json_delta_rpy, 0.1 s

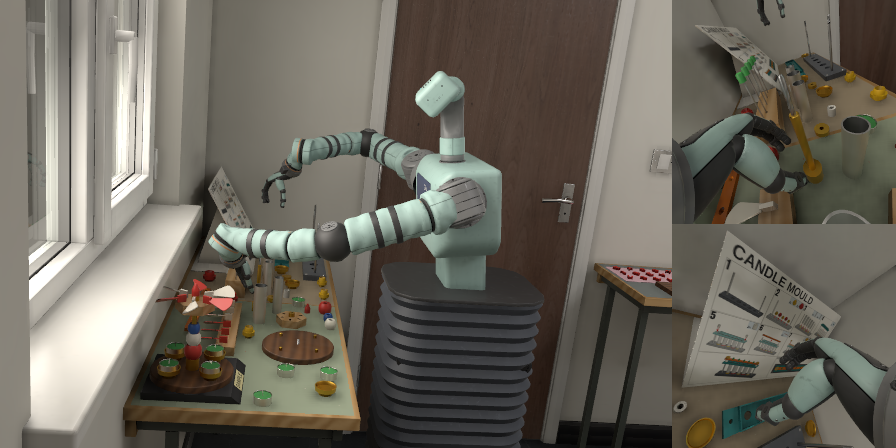R 501 -382 222, 0 0 -100, 70 -71 0, 60, tips 13 3 105, 20 76 105, 5 76 105. L 549 0 69, -41 -11 -91, -27 96 0, 41, tips 13 -13 104, 20 -66 105, 6 -66 105. Base. Camera 491 1793 689, -9 -97 -23, -99 7 9

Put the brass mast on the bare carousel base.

{"right": {"position": {"x": -0.1, "y": 0.4, "z": 0.2}}, "left": {"grip": 0.51}}
